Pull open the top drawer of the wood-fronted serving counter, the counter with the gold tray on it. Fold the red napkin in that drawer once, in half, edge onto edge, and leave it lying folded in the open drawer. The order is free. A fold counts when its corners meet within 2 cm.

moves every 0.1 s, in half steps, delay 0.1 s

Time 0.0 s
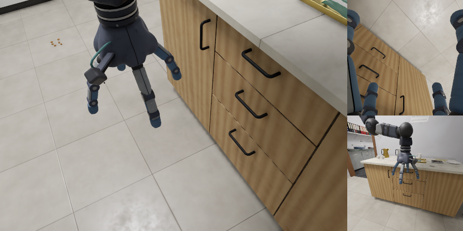C551 R479588343500600500454500589150t500414647i586500647m500586647r414500647e465516402

hold
B498496500
B493487500
B486474500
B480461499
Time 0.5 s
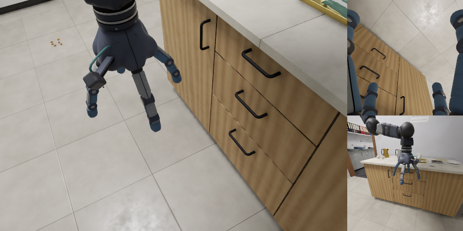C551 R479588338500600500454500589150t500414647i586500647m500586647r414500647e465517396

B476452499
B473448500
B472448500
B474450499
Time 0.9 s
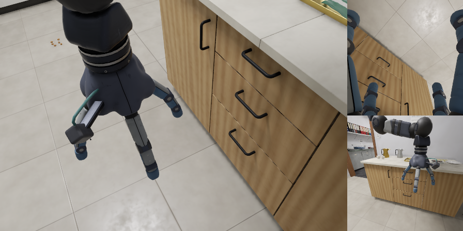C551 R479588313500600500454500589150t500414647i586500647m500586647r414500647e465517372

B478457499
B483466500
B488479500
B495491500
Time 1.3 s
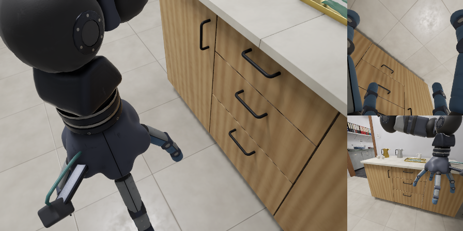C551 R478588296500600500455500589150t500414647i586500647m500586647r414500647e465516357

hold
hold
hold
hold
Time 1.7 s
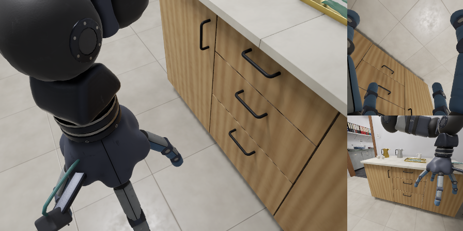C551 R478588295500600500455500589150t500414647i586500647m500586647r414500647e465516354

hold
R503500505496490501500t500503500i497500500m500497500r503500500
R507500512492480500500t500507500i493500500m500493500r507500500
R513500524485466501500t500510500i491500500m500491500r509500500
R514500528481456502500t500510500i490500500m500490500r510500500
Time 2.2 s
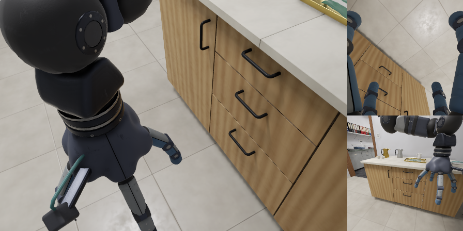C551 R479588296500600497448503585148t500418647i582500647m500582647r418500647e465517357

R517500533483450502500t500509500i490500500m500490500r510500500
R519500531483448504500t500506500i489500500m500489500r511500500
R521498532483448504500t500505500i489500500m500489500r511500500
R519500533485448505500t500505500i489500500m500489500r511500500
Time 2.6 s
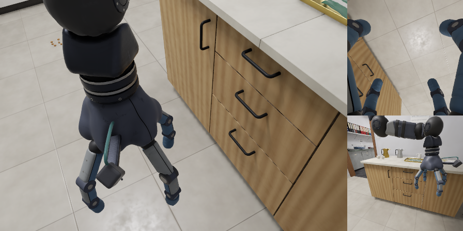C551 R484588303502598482418511556121t500431647i567500647m500567647r433500647e457522373

R519498533486446507500t500507500i489500500m500489500r511500500
R521498534486446507500t500508500i489500500m500489500r511500500
R521498534486448507500t500508500i489500500m500489500r511500500
R519500533486448507500t500508500i489500500m500489500r511500500
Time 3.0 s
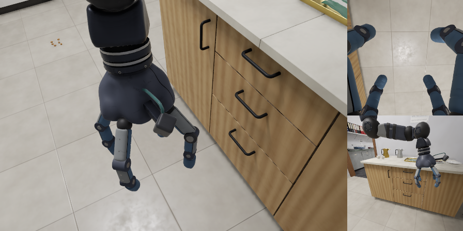C551 R487588309505596474403511523102t500438647i556500647m500556647r444500647e452523381

R521500534486448505500t500508500i489500500m500489500r511500500
R520500536488448506500t500508500i488500500m500488500r512500500
R520498536488446506500t500509500i488500500m500488500r512500500
R523498534486446505500t500510499i494500499m500494499r506500499
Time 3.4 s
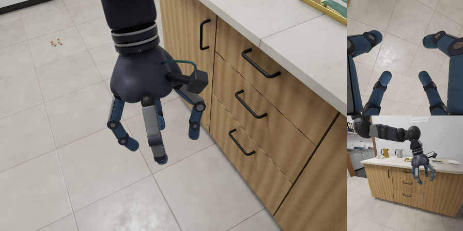C551 R492588316511594468402506483078t500448647i543500647m500542647r458500647e445523388

R522500538486448505500t500511499i494500499m500494499r506500499
R524500537486448505500t500511500i496500500m500496500r504500500
R522502536485446505500t500510500
R522502538485446503500t500507498i487500496m500487496r513500496
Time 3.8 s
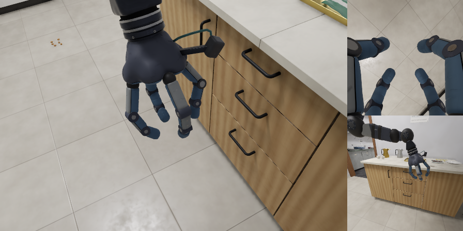C551 R497588324521591465416498446057t500461646i534500646m500534646r466500646e438522394

R523500540485448503500t500501500i499500500m500499500r501500500
R525500541485448503500t500501501
R525500543485448501500t500509498i490500497m500490497r510500497
R527500543486448499500t500501501i502500501m500502501r498500501
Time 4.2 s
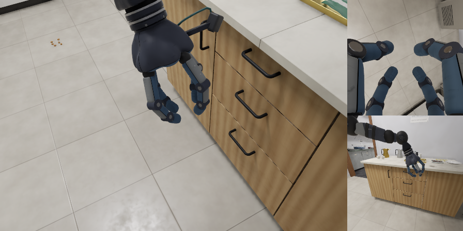C551 R502588333533588465444488418047t500467646i530500646m500530646r470500646e432520398

R528500546484446498500t500499501i504500501m500504501r496500501
R528500546482446498500t500496501
R530502548482448496500
R532502549483448494500
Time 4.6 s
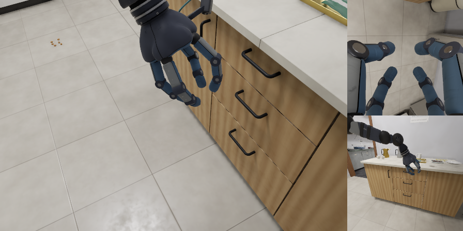C551 R508588343546583470481477405046t500469647i531500646m500531646r469500646e429518402

R531502552483448492500
R533500553484450488500
R535500553485450486500
R536500556483450484500
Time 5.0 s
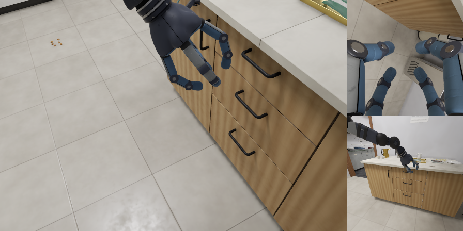C551 R516588354561577481516464408048t500468646i532500647m500532647r468500647e428518404

R538502558484450482500
R539502561485450478500
R541502561487452476500
R541504563490454473500
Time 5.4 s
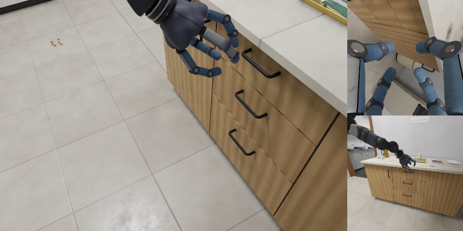C551 R524588367575566497542449425048t500468646i532500647m500532647r468500647e432518405

R541504561495454470500
R542502559499454469500
R541502555507458471500
R534502549514464475500
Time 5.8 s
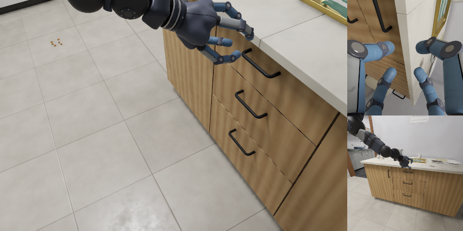C551 R533588381584549522552435444048t500468646i532500647m500532647r468500647e441522397

R525502533514474483500
R514500518510484492500
R506500510
R501502504504498501500
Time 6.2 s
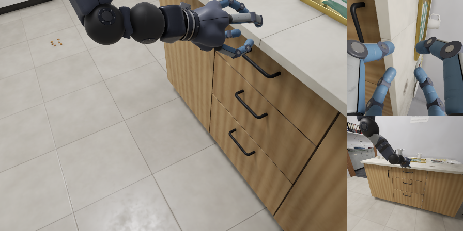C551 R538588390584534542553433448048t500468646i532500647m500532647r468500647e451523382

hold
hold
hold
R500508500e500508502
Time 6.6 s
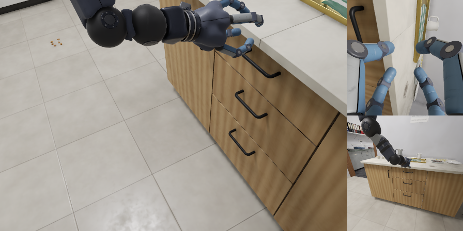C551 R539588390584534543554434448048t500468646i532500647m500532647r468500647e452523380

R500520498e500522502
R500534500e500536502
R500546500e503542497
R500556500e509542488
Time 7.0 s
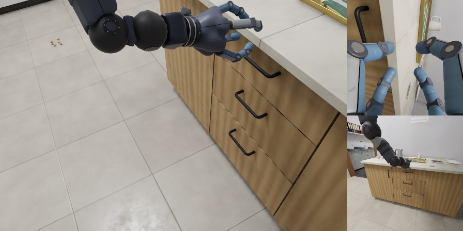C551 R539592390584534543554434448048t500468646i532500647m500532647r468500647e452527380

R500550498e506542491
R500544498e502542499
R498542501e497542503
R500542500e500542502
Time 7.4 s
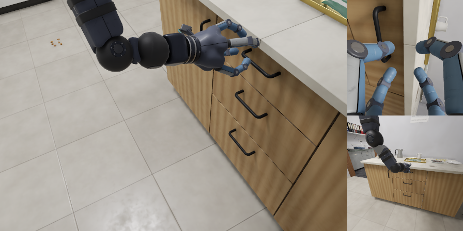C551 R539603390584534543554434448048t500468646i532500647m500532647r468500647e454537379

R500542500e500542500
R500542500e500542500
R500542500e500542502
R500538500e494542507
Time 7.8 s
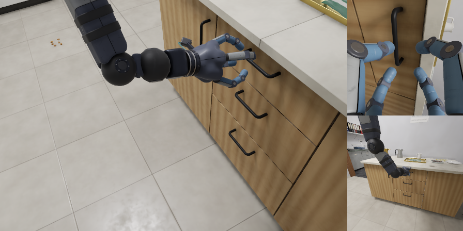C551 R538612390584534543554434448048t500468646i532500647m500532647r468500647e454546379

R500528500e488542516
hold
hold
hold
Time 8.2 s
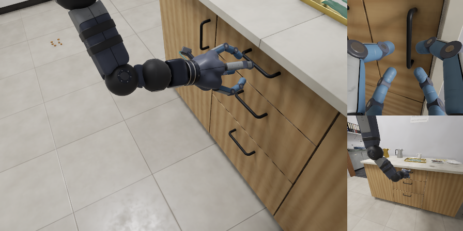C551 R538618390584534543554434448048t500468646i532500647m500532647r468500647e452554381

R500502500
hold
hold
R511502505
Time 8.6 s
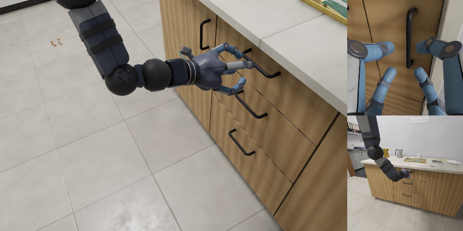C551 R538618390584534543554434448048t500468646i532500647m500532647r468500647e452553380

R522502511
R533504516
R537508517
R537510517
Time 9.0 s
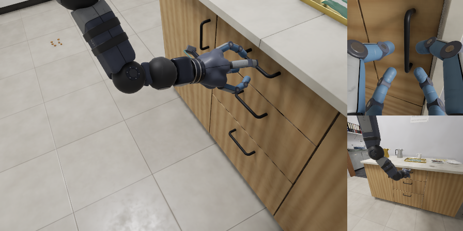C551 R543619392584534543554434448048t500468646i532500647m500532647r468500647e454553379

R531510516
R526510512
R520508511
R511506507
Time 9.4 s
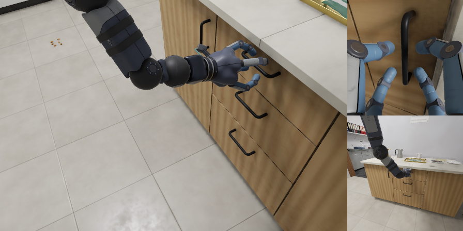C551 R550621396584534543554434448048t500468646i532500647m500532647r468500647e460553377

hold
hold
Ri499500500m500499500r501500500
R500500500t500504500i495500500m500495500r505500500
hold
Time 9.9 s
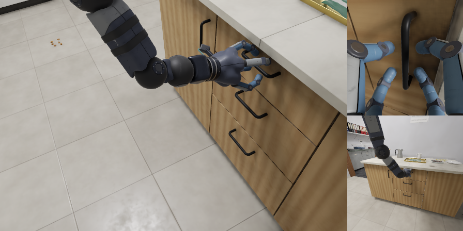C551 R551622396584534543554434448048t500468646i532500647m500532647r468500647e461553376

Rt500504500i495500500m500495500r505500500
Rt500504500i495500500m500495500r505500500
Rt500504500i495500500m500495500r505500500
Rt500504500i495500500m500495500r505500500
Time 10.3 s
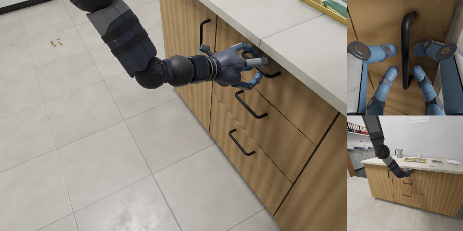C551 R551622396584534543554434448037t500473646i526500647m500526647r474500647e461552376

Rt500504500i495500500m500495500r505500500
Rt500504500i495500500m500495500r505500500
Rt500504500i495500500m500495500r505500500
Rt500504500i494500500m500494500r506500500
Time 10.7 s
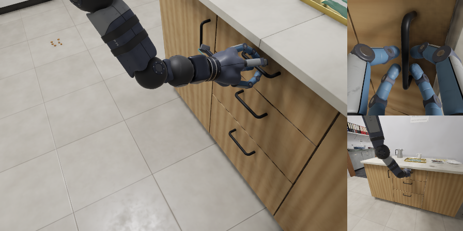C551 R551622396584534543554434448026t500478646i520500647m500520647r480500647e461552376

Rt500504500i494500500m500494500r506500500
Rt500504501i494500500m500494500r506500500
Rt500504500i494500499m500494499r506500499
Rt500505500i494500500m500494500r506500500
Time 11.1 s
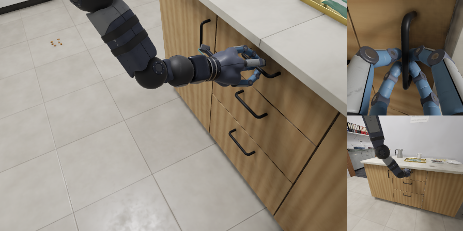C551 R551622396584534543554434448015t500483647i514500647m500514647r486500647e461552376

Rt500506500i496500500m500499500r506500500
Rt500505500i500500499m500500499r500500499
Rt500504498i492500496m500491496r508500496
Rt500515489i474499482m500472482r525500482
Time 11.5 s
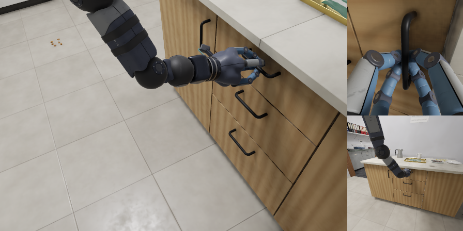C551 R551622396584534543554434448008t500488648i511501648m500512647r490500648e461552376

Rt500526480i461499467m500460467r539501467
Rt500530476i458500460m500458460r542501460
Rt500528478i460501462m501460462r539501463
Rr539500462
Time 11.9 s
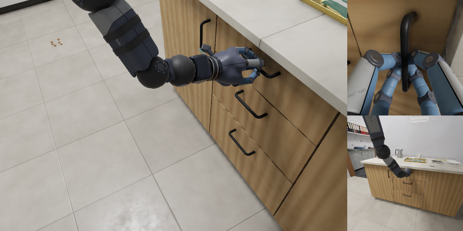C551 R552622397584534543554434448000t500491645i506499644m499506645r494500645e462552376

Rt500496502i502501501m501501501r498500501
Rt500509495i484501490m501483489r516500490
Rt500521485i468501474m501468473r532500474
R481500492t500530477i459501461m501459460r541501461
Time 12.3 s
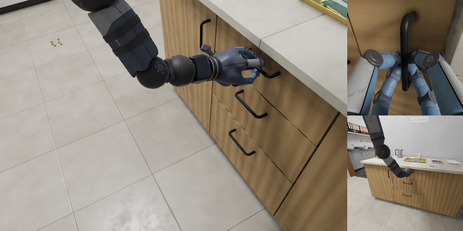C551 R552622397584534543554434448001t500490645i507499645m499507646r493499645e462552376

R465498482500500502500
R439498469496500507500t500528478m501461462r539501462
R413498457492500515500
R404498453490500518500
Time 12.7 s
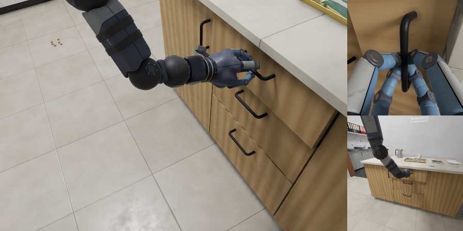C551 R545622393582538543556435449000t500491645i506498645m498505645r495499645e458553377

R423496459489500520500r538500463
R441496470492500517500
R456496477495500513500
R477496486496500507500
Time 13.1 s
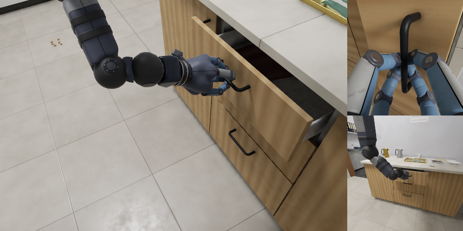C551 R530622385576551540565439454000t500491644i505498644m498505645r495500644e448553387

hold
hold
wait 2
B498500500
B496500500
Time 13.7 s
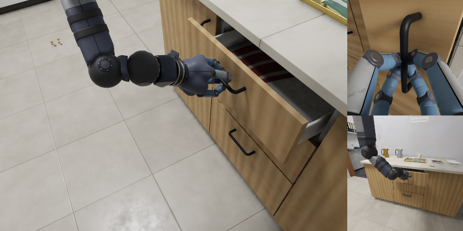C551 R528622384575553539566440455000t500491644i505498644m498505645r495500644e447553389

B495500500
B494500500
B493500500
B492500500
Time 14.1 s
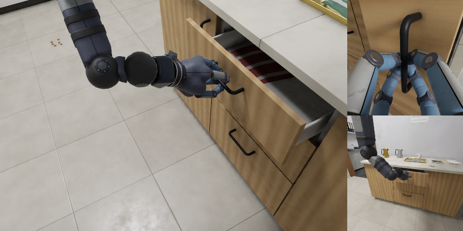C551 R526622384575553539566440455000t500491644i505498644m498505645r495500644e445553388

B491500500
B490500500
B489500500
B489500500
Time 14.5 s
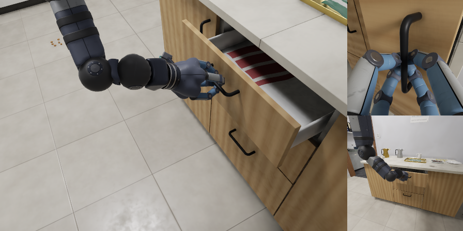C551 R523622382575553539566440455000t500491644i505498644m498505645r495500644e442553386

B490500500
B491500500
B491500500
B491500500
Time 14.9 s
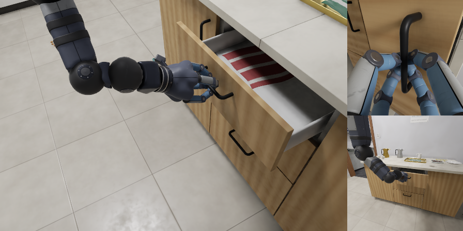C551 R519622380575553539566440455000t500491644i505498644m498505645r495500644e438553384

B492500500
B494500501
B495500501
hold
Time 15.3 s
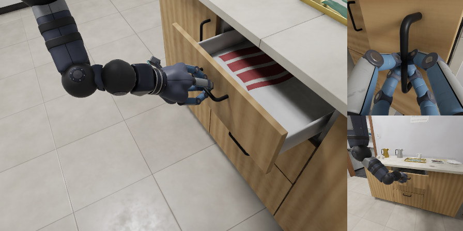C551 R516622378575553539566440455000t500491644i505498644m498505645r495500644e435553383

B498500499
B497500500
B489500500
B477500500
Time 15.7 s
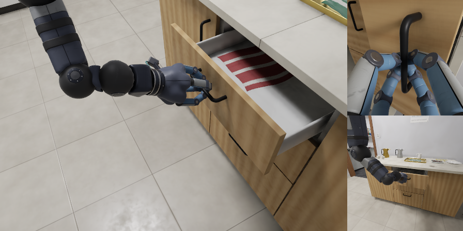C551 R515622378575553539566440455000t500491644i505498644m498505645r495500644e434553382

B463500500
B452500501
B444500501
B439500500
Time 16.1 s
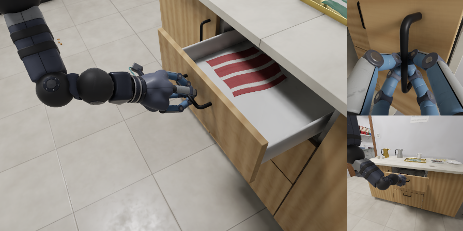C551 R502622372575553539566440455000t500491644i505498644m498505645r495500644e421553376

B438500500
B441500501
B448500501
B457500500
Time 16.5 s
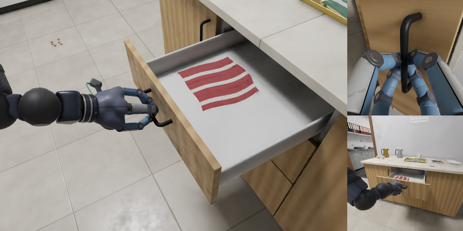C551 R478622359575553539566440455000t500491644i505498644m498505645r495500644e398553364

B468500500
B481500500
hold
hold
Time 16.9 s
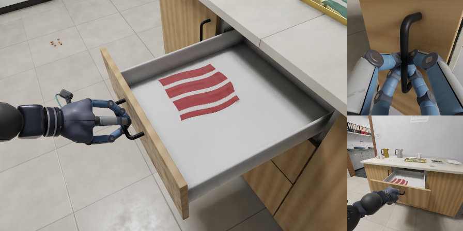C551 R465622352575553539566440455000t500491644i505498644m498505645r495500644e384553357

hold
hold
hold
R502500500t500523483i467502471m502467470r533500471
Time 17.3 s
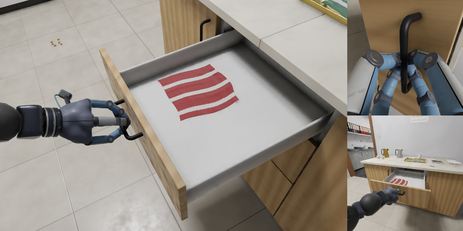C551 R465622352575553539566440455000t500491644i505499644m498505645r495500644e385553357

Rt500508495i487501491m502488491r512500492
Rt500495502i506501502m501506502r494500502
Rt500492502i509501502m502509502r490501502
Rt500490501i512501501m501511501r488501501
